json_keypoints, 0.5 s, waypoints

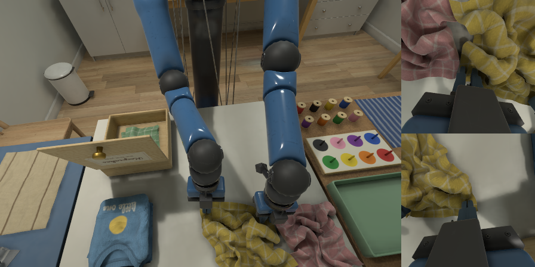R 682 -110 34, 24 -3 -97, -15 -99 0, 2. L 728 60 15, 14 -1 -99, -7 -100 0, 15. Base. Camera 824 -124 609, -58 4 -81, 12 99 -4
{"right": {"points": [653.8, -106.6, 150.8, 683.7, -99.7, 34.3, 680.5, -121.2, 34.2]}, "left": {"points": [711.1, 61.2, 133.8, 726.9, 42.4, 15.0, 729.4, 77.7, 15.0]}, "base": [0.0, 0.0, 0.000]}

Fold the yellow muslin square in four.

{"right": {"points": [654.5, -106.5, 150.3, 684.5, -97.9, 33.8, 680.8, -122.9, 33.7]}, "left": {"points": [710.2, 61.4, 130.4, 726.5, 50.2, 11.6, 727.9, 70.5, 11.6]}, "base": [0.0, 0.1, 0.000]}
